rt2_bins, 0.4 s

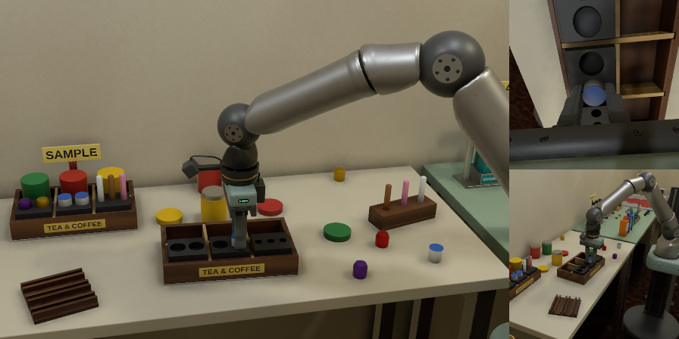R 510 -339 889, 0 0 -100, -7 -100 0, 27. Camera 745 754 1573, -21 -87 -44, -97 23 2

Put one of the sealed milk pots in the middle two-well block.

0 128 128 128 128 128 128 158
